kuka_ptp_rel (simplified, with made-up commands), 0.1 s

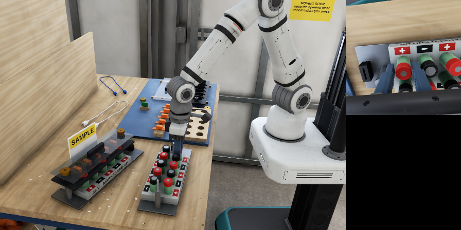R joints -23 24 115 0 41 36, 492 187 65, 0 0 -100, 22 98 0, 31. Torso joints 441. Camera 550 1066 667, -4 -88 -47, -100 3 2

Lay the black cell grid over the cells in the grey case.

PTP_REL {A1 0.05, A2 -1.36, A3 -0.20, A4 0.00, A5 1.51, A6 -0.05}
